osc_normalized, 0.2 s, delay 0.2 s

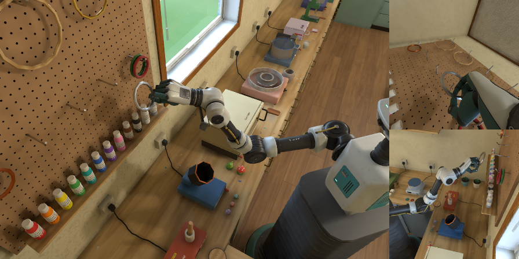R 715 -369 694, 86 -44 -26, 43 35 83, 0, tips 18 36 105, 19 55 107, 7 45 63, -10 43 56, -22 41 51. Camera 755 329 1303, -18 -64 -75, -96 27 0

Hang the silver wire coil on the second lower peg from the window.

[0.129, -0.039, 0.040, 0.000, 0.000, 0.000, 1.00, 0.000, 0.000, 0.000, 0.000, 0.000, 0.000, 0.000, 0.000, 0.000, 0.000, 0.000, 0.000, 0.000, 0.000, 0.000]
